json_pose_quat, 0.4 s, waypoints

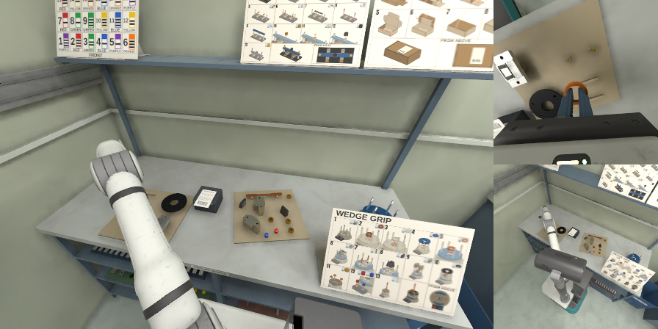R 607 -463 157, 0 0 -100, 97 -26 0, 9. Base. Head -77 36. Camera -56 65 780, 18 -79 -58, -98 -22 0
{"arm": {"position": [0.607, -0.463, 0.157], "rotation": [0.001, 0.794, 0.608, -0.003], "gripper": 0.009}, "base": [0.000, 0.000, 0.000], "head": [-1.350, 0.625]}

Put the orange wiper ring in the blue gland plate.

{"arm": {"position": [0.572, -0.473, 0.174], "rotation": [-0.002, 0.794, 0.608, 0.001], "gripper": 0.014}}
